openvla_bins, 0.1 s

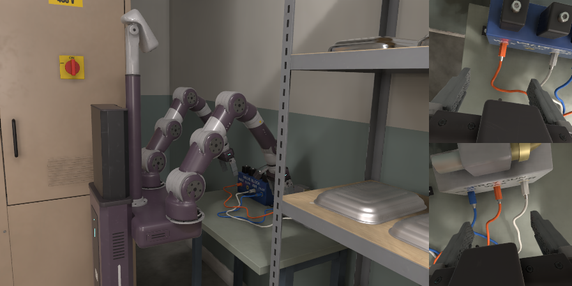R 284 215 1488, 28 90 34, 49 17 -86, 94. L 79 146 1849, 28 90 32, 48 16 -86, 94. Base. Camera 607, 2 -98 -18

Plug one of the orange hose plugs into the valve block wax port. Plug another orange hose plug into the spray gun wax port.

122 123 124 128 128 128 254 122 124 124 128 128 128 254 128 128 128
